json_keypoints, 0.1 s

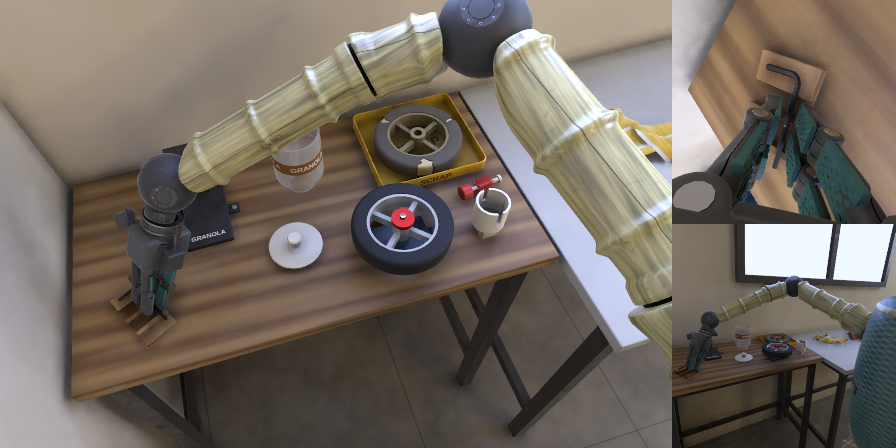R 880 -186 835, 19 47 -86, -33 -79 -51, 16. Camera 395 43 1612, 26 -51 -82, -92 -38 -6
{"arm": {"points": [856.3, -242.4, 938.4, 885.6, -171.6, 844.4, 873.6, -200.2, 826.0]}}

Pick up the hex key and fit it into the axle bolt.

{"arm": {"points": [857.0, -242.2, 935.4, 886.3, -171.4, 841.4, 874.4, -200.0, 823.0]}}
